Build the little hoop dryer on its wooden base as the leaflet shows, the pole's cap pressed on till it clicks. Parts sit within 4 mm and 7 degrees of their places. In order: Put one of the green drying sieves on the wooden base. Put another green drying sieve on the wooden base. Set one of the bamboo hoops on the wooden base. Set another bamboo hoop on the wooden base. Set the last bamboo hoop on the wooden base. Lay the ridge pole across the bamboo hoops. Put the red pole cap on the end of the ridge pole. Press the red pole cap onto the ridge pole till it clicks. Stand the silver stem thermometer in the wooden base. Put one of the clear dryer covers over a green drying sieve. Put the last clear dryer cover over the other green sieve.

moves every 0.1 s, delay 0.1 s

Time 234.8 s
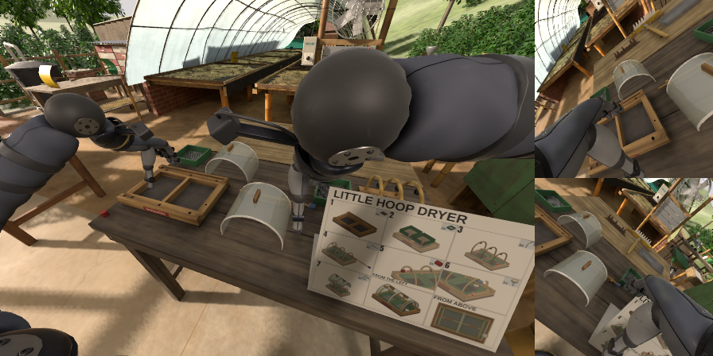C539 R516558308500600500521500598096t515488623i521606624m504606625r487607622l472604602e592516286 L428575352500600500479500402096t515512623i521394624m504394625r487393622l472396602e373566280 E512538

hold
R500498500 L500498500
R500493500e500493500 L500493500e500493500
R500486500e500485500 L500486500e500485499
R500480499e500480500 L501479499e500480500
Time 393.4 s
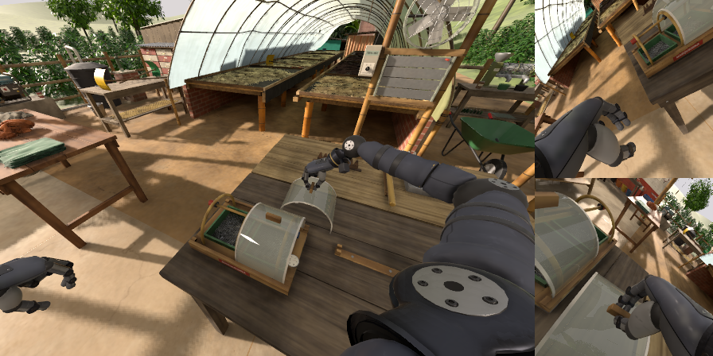C539 R546617385499600500407500538007t515534624i524556626m506556625r490540560l479540555e611564312 L384610288500600500471500404028t515475624i524432625m506431625r490459566l479461559e369564186 E472538

R483456494500512500500
R479452491500516500500l500501498 L500500499
R477450491500517500500
R476450492500518501500r499501499l500501498
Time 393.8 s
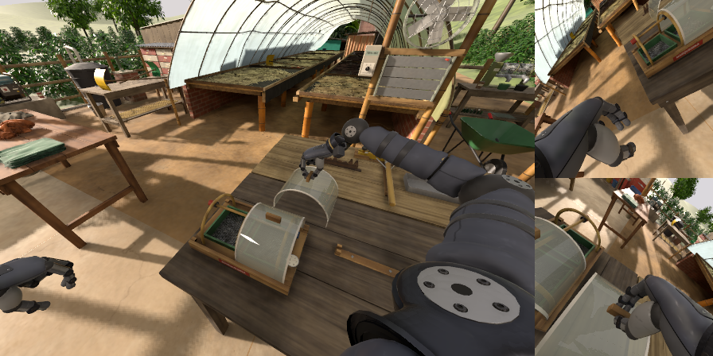C539 R540600383500600500415499553007t515534624i524556626m506556625r490541558l478541553e612561312 L384610288500600500471500404028t515475624i524432625m506431625r490459566l479461559e369564187 E472538

R476450492500518501500e489494514
R477450492500518500500
R476451492500518500500r500502499
R472456495500518501500
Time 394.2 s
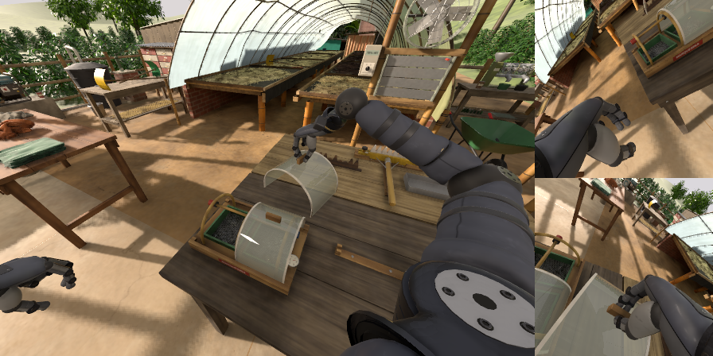C539 R530577380499600501432499573007t515534624i524556626m506556625r490542557l478542551e607558318 L384610288500600500471500404028t515475624i524432625m506431625r490459566l479461559e369564186 E472538

R469464500500518501500
R463475509500518500500
R458486515500517500500
R455494512501517500500
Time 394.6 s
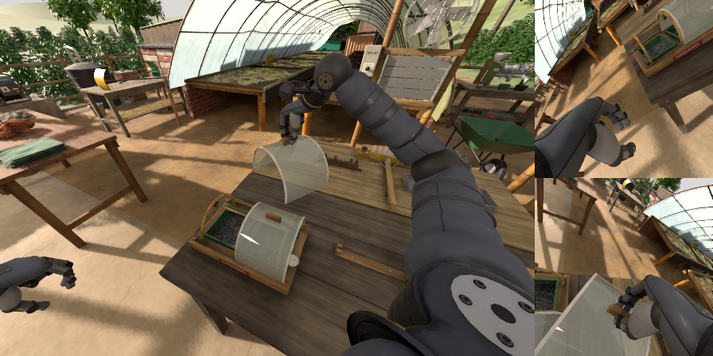C539 R516562380499600502455498589007t515534624i524556626m506556625r490543556l478542551e591556330 L384610288500600500471500404028t515475624i524432625m506431625r490459566l479461559e369564187 E472538

R455498504501518500500
R458500489501518500500
R461500474501518500500e462489510
R463500464501518500500e465481507
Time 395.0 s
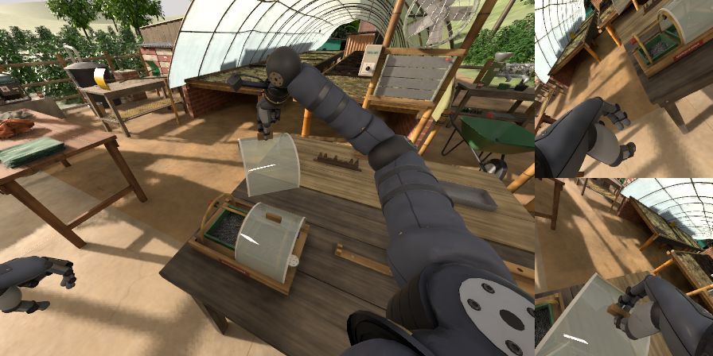C539 R497560382499600502480497598007t515534624i524556626m506556625r490543556l478542551e571553339 L384610288500600500471500404028t515475624i524432625m506431625r490459566l479461559e369564186 E472538

R465502461500518500500e467474504
R467510464500517500500e468473501
R470519470500517500500e468474498
R472529478500518500500t501517494i498490496m500493497e468478497
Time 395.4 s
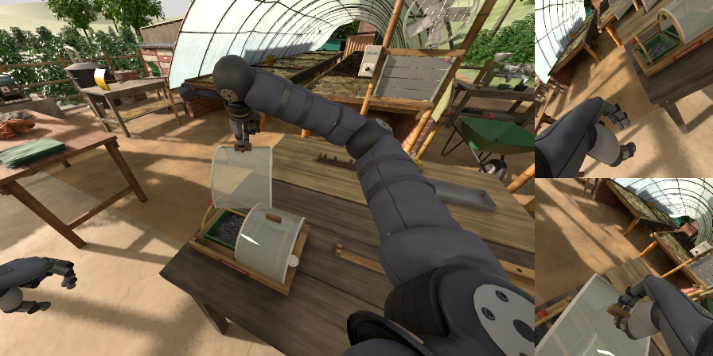C539 R482563366500600504506496600007t515534624i524556626m506556625r490543556l478542551e556544341 L384611288500600500471500404028t515475624i524432625m506431625r490459566l479461559e369564187 E472538

R474537485500518500500e467485497
R477543489500517500500e465489496
R480543492500516500500e468492495
R487535495500511501500e478494496
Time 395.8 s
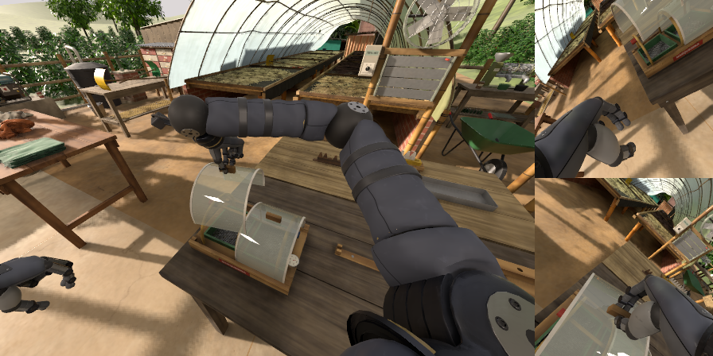C539 R470578359502600504532495595007t514534624i524555625m507556626r490543556l478542551e541536340 L384610288500600500471500404028t515475624i524432625m506431625r490459566l479461559e369564186 E472538

R494524498e490497498
R500512499e497497499
R501503499500500500500
R501499500
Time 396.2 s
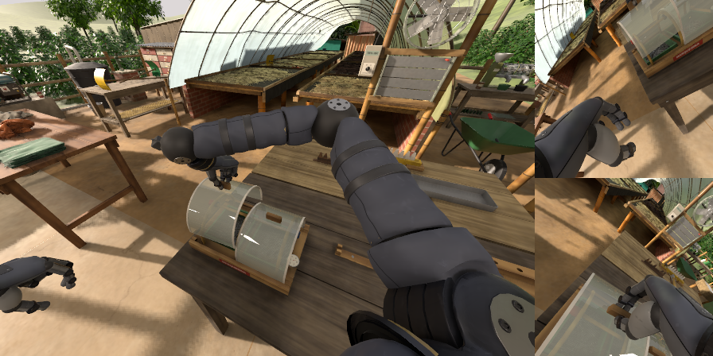C539 R467590358502600504541495591007t514534624i524555625m507556626r490543556l478542551e535534339 L384610288500600500471500404028t515475624i524432625m506431625r490459566l479461559e369564186 E472538

hold
Rt503517494m499492496
hold
R500501499
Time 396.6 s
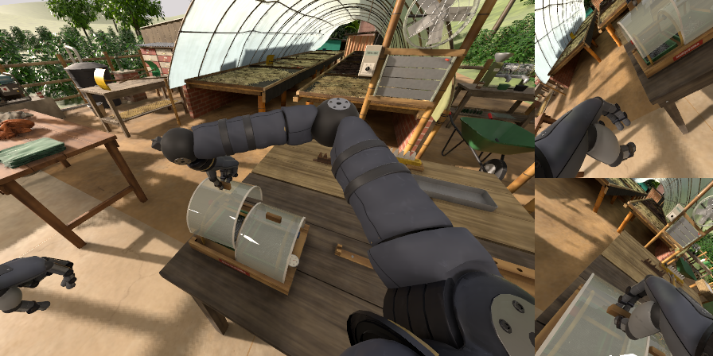C539 R467590358502600504542495591007t514534624i524555625m506556626r490543556l478542551e535534339 L384610288500600500471500404028t515475624i524432625m506431625r490459566l479461559e369564186 E472538

R500508499501502500500e495497498
R500517499502504500500e491496497
R500522499502504500500e492503499
R501523499502504499500e493509501
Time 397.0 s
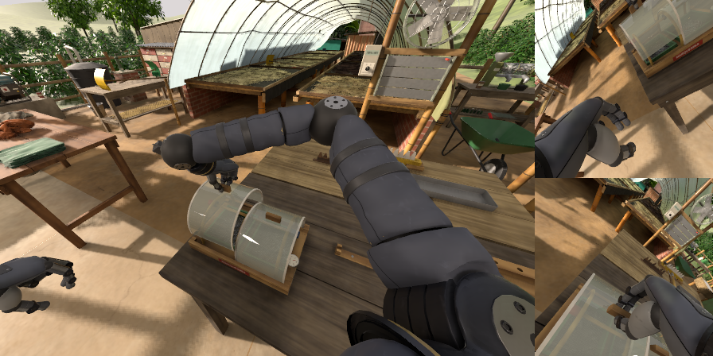C539 R466594357502600506544494589007t515534624i524555625m506556625r490543556l478542551e533533338 L384610288500600500471500404028t515475624i524432625m506431625r490459566l479461559e369564186 E472538

R502521499502502499500
R503517499
R502513499
R501510499
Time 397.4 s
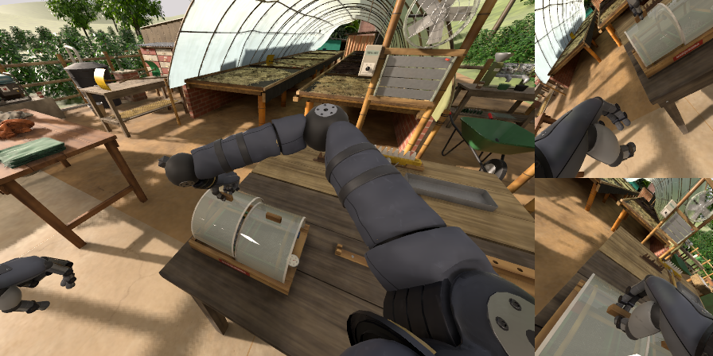C539 R467603357503600508547491588007t515534624i524555625m506556625r490543556l478542551e531537339 L384610288500600500471500404028t515475624i524432625m506431625r490459566l479461559e369564186 E472538

R499506497
R498503496
R500503499498500501500
R502505502497500502500
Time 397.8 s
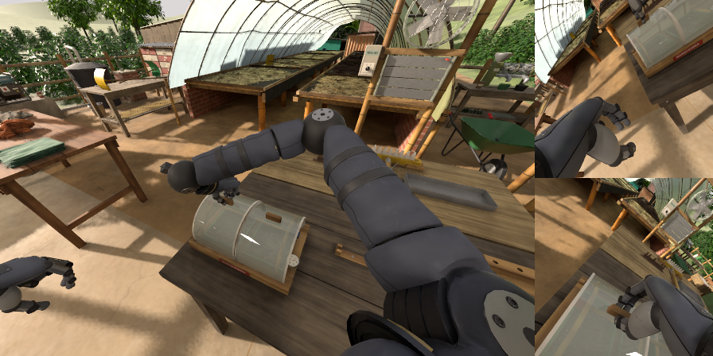C539 R467606356503600508547491588007t515534624i524555625m506556625r490543556l478542551e530539339 L384610288500600500471500404028t515475624i524432625m506431625r490459566l479461559e369564186 E472538

R502505505497500501500
R500503506498500501500
hold
Rt504517495
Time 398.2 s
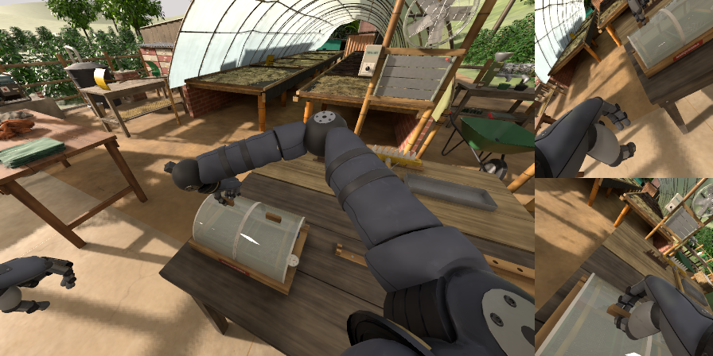C539 R467608358501600504547496588007t514534624i524555625m506556625r490543556l478542551e532541339 L384610288500600500471500404028t515475624i524432625m506431625r490459566l479461559e369564186 E472538

R500500500
hold
R501501500t503513496i498493497m500494497
R500501500t501504499i499497499m500498499
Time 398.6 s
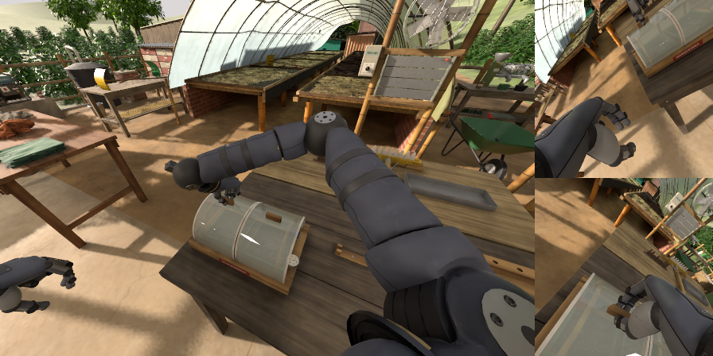C539 R467608358501600504547496588007t515534624i524555625m506556625r490543556l478542551e532541340 L384610288500600500471500404028t515475624i524432625m506431625r490459566l479461559e369564187 E472538

Rt500499500i500501500m500501500
Rt500498500i500502500m500502500
Rt500497500i500503500m500503500
Rt500496500i500504500m500504500
Rt500495500i500508500m500507500r500498503l500498504
Rt500498500r500499503l500499503
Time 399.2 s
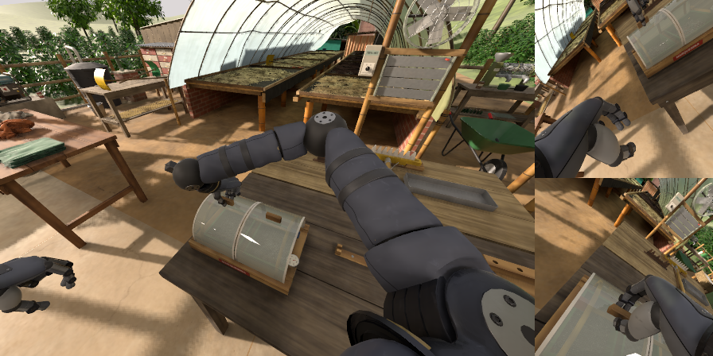C539 R467609358501600504547496588015t515530625i524559625m506560626r490543556l478542551e532541340 L384610288500600500471500404028t515475624i524432625m506431625r490459566l479461559e369564186 E472538

Rr500498506l501498506
Rr500499504l501500503
Rl500500503
R500498500r500500502l500500502
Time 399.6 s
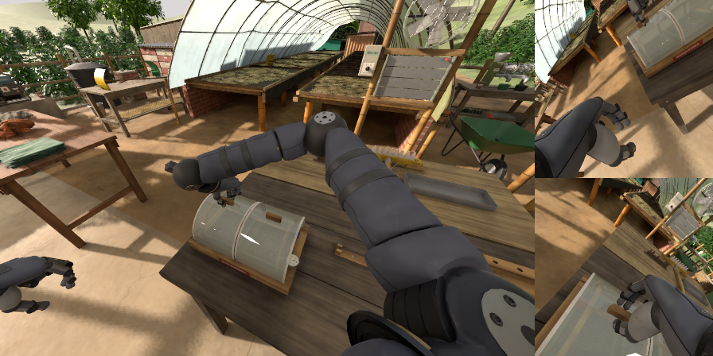C539 R467609358501600504547496588023t515528625i524565625m506566626r490541562l478540556e532541340 L384610288500600500471500404028t515475624i524432625m506431625r490459566l479461559e369564187 E472538

R501489500r500500502
R501481500500499500500t500499500i500501500m500501500r500500502
R505480500500495500500r500500502l501500501e510486499
R510483500499491500500t500498500i500502500m500502500
